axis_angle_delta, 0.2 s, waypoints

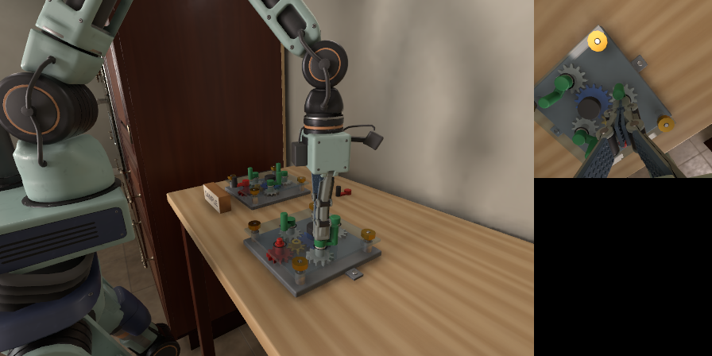R 389 -262 75, 0 0 -100, -47 -88 0, 0. Base. Camera 61 -583 332, 52 79 -32, 82 -56 -4

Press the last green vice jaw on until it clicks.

position: 1.2 0.8 3.0; rotation: -0.39 -0.59 0.71 0.7; gripper: 4.0
base: 0.0 0.0 0.0
